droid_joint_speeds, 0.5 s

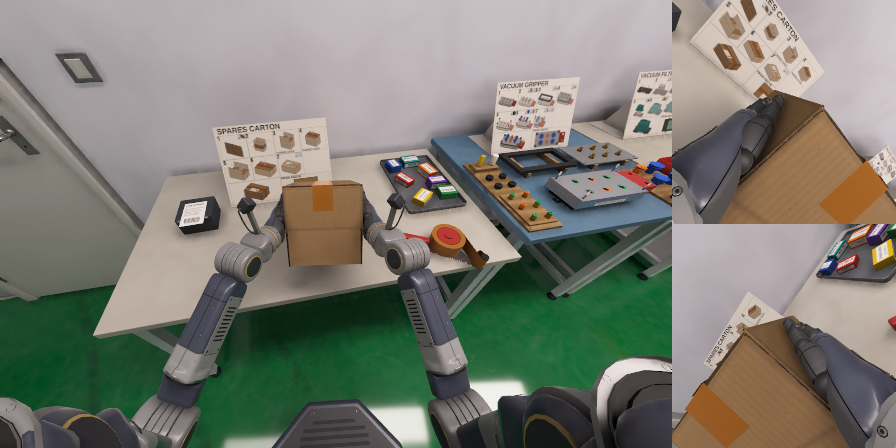R joints 9 13 -22 104 22 -44 83, 574 -31 988, 45 88 -14, 84 -47 -28, 29, tips 56 104 74, 27 144 97, 4 153 102, -18 145 98, -40 124 84. L joints 41 20 -59 104 22 -40 95, 576 40 986, 44 -88 -15, -84 -47 28, 30, tips 55 -104 74, 27 -144 96, 4 -154 101, -18 -145 97, -40 -123 85. Torso joints 564. Base. Head -3 47. Camera 113 -4 1425, 68 -4 -73, -5 -100 0

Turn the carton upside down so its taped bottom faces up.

[0.24, -0.24, -0.21, -0.32, 1.20, 0.84, -1.51, 0.69, -0.001, 0.001, 0.000, 0.000, 0.002, -0.002, 0.000, -0.002, 0.004, -0.001, 0.002, -0.003, 0.000, 0.000, 0.000, 0.58, -0.18, -0.64, -0.32, 0.51, 1.00, -0.86, 0.70, 0.000, 0.000, 0.000, 0.000, 0.003, 0.001, -0.001, 0.002, 0.002, 0.000, 0.001, 0.003, 0.000, 0.000, 0.000, -0.001, 0.000, 0.000, 0.000, 0.00, 0.00]
